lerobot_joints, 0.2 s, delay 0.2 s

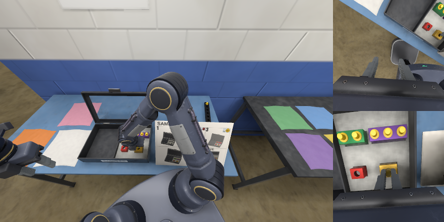R joints -39 48 -1 111 -44 37 101, 384 15 86, 17 -8 -98, -42 -91 0, 12. L joints 16 -9 10 107 -19 80 -3, 316 323 331, 0 0 -100, 1 -100 0, 50. Torso joints 590. Base. Head -24 49. Camera 43 -30 751, 60 -27 -75, -41 -91 0
{"right_j1.pos": -38.9, "right_j2.pos": 48.0, "right_j3.pos": -0.8, "right_j4.pos": 111.3, "right_j5.pos": -44.4, "right_j6.pos": 36.9, "right_j7.pos": 101.2, "right_grip.pos": 11, "left_j1.pos": 16.4, "left_j2.pos": -9.2, "left_j3.pos": 9.6, "left_j4.pos": 107.3, "left_j5.pos": -18.6, "left_j6.pos": 79.9, "left_j7.pos": -3.4, "left_grip.pos": 45, "t1.pos": 589.7, "forward.pos": 0.0, "left.pos": 0.0, "turn_left.pos": 0.0, "pan.pos": -24.1, "tilt.pos": 48.8}

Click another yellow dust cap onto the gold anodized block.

{"right_j1.pos": -39.0, "right_j2.pos": 48.8, "right_j3.pos": -1.3, "right_j4.pos": 111.3, "right_j5.pos": -44.8, "right_j6.pos": 36.1, "right_j7.pos": 101.6, "right_grip.pos": 0, "left_j1.pos": 16.4, "left_j2.pos": -9.2, "left_j3.pos": 9.6, "left_j4.pos": 107.3, "left_j5.pos": -18.6, "left_j6.pos": 79.8, "left_j7.pos": -3.4, "left_grip.pos": 45, "t1.pos": 589.7, "forward.pos": 0.1, "left.pos": 0.0, "turn_left.pos": 0.0, "pan.pos": -24.1, "tilt.pos": 48.8}
